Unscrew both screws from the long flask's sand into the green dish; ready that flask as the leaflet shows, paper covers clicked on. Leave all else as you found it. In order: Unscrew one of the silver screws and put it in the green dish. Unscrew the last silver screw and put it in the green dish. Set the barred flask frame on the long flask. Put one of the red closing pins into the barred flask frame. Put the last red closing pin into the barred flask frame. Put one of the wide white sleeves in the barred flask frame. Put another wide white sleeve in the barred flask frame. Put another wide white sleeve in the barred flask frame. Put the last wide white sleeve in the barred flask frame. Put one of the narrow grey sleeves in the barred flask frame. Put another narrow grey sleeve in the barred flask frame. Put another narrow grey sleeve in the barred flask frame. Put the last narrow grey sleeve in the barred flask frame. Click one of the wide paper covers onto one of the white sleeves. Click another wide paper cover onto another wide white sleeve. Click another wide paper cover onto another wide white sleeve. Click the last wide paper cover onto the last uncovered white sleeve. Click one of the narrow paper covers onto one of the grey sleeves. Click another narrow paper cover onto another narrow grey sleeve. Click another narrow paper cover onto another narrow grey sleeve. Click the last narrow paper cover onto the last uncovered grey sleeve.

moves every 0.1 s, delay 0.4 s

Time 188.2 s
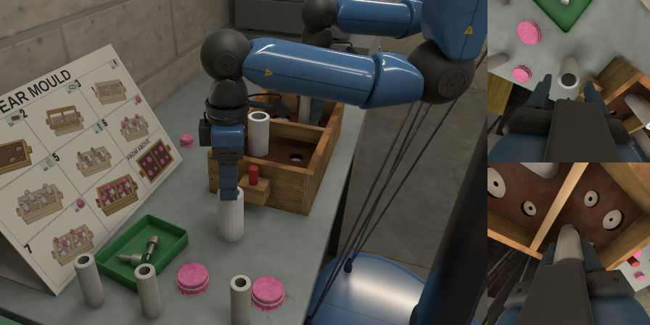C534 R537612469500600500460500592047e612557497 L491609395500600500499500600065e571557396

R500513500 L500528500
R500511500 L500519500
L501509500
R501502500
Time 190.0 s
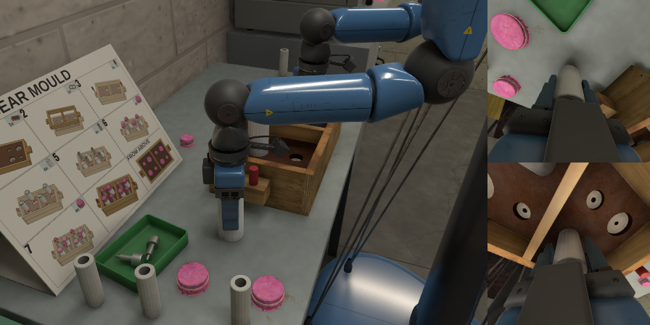C534 R537619470500600500460500592065e612557497 L492628395500600500499500600047e571557396

R501477501500502500500 L502476501500497500500
R501463502500503501500 L507463503500494500500
R501454506499504502500 L512455505500492500500
R501452513499506503500 L520454509500490500500
R502456522499507503500 L527458514500487500500
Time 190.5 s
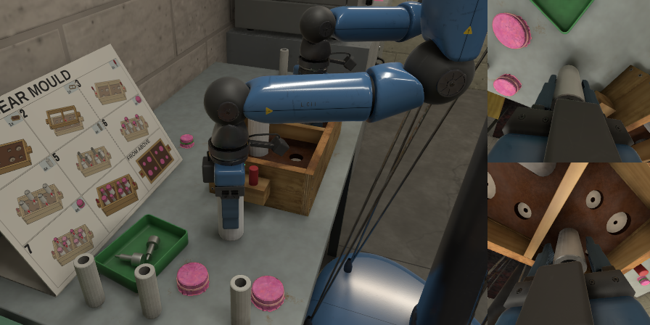C534 R537617470500600500461500592065e612557497 L492626395500600500498500600047e571557396

R505473536500508502500 L531464520500486499500
R507492547500509500500 L533471527500485499500
R508505551501510497500 L533479534500484499500
R508511553501510496500 L531489540501483500500
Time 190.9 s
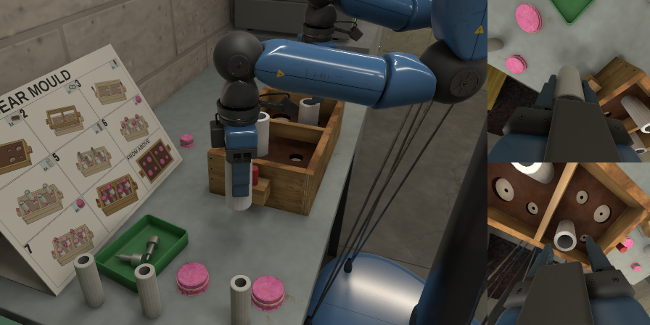C534 R537599473497600499467500594065e614557498 L497608397499600500486500599047e577557396

R507513553501510497500 L525503542501484500500
R507513552501510498500 L518517541501485499500
R507513552501510499500 L511532532501487499500
R507514552501510499500 L506540521501490500500
